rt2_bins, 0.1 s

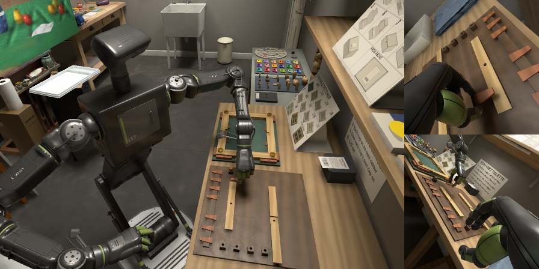R 383 -221 152, 8 50 -86, 14 85 51, 36, tips 15 22 124, 24 72 125, 6 72 125, -10 40 66, -22 39 59. L 384 265 75, 3 2 -100, -65 76 -1, 8, tips 15 -31 125, 15 -65 126, 6 -44 69, -10 -41 61, -22 -40 55. Base. Camera 840 -385 926, -57 54 -61, 70 71 -3

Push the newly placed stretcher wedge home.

0 128 128 128 128 128 128 160 128 128 128 128 128 128 128 128 128 128 128 128 128 128 128 117 146 129 128 127 130 255 128 128 128 128 128 128 128 128 128 128 128 128 128 128 128 128 128 128
